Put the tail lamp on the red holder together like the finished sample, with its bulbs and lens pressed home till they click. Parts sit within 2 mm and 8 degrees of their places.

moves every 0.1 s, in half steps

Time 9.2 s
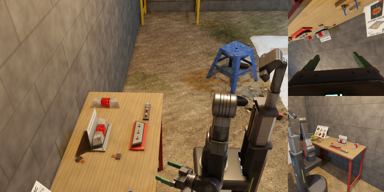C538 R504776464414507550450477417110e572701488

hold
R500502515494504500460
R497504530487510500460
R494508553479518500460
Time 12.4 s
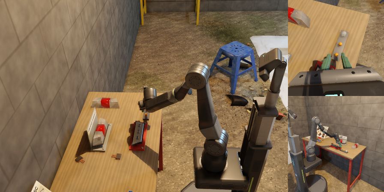C538 R484807606485587546595500531034e552698539

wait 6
R503498499
hold
hold
R501498498
hold
R501500498
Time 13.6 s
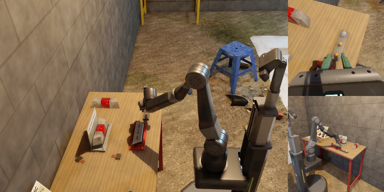C538 R484807606485587546595500532034e552698539

R502506501
R502516501
R501532504
R500542506
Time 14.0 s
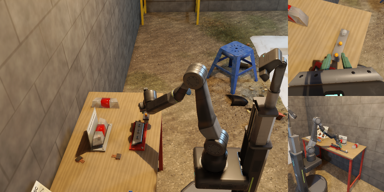C538 R484812606485587546595500531034e550699541

R499544508
R498538508
R498526506
R499516504
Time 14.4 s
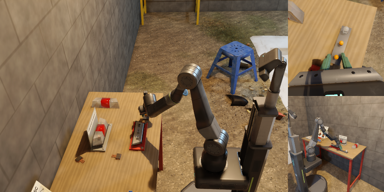C538 R484820608485587546595500531034e544702544

hold
hold
R503498499
hold
hold
